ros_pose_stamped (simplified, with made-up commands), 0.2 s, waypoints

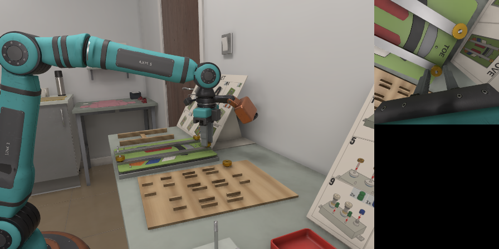R 651 -374 52, -1 0 -100, 92 39 -1, 32. Camera 112 -980 310, 58 78 -24, 79 -61 -4
pose: {position: {x: 0.6512, y: -0.3743, z: 0.0519}, orientation: {x: -0.553, y: -0.833, z: 0.001, w: 0.005}}
gripper: {position: 0.0319}

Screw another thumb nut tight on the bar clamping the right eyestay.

pose: {position: {x: 0.6513, y: -0.3741, z: 0.0517}, orientation: {x: -0.489, y: -0.873, z: -0.001, w: 0.004}}
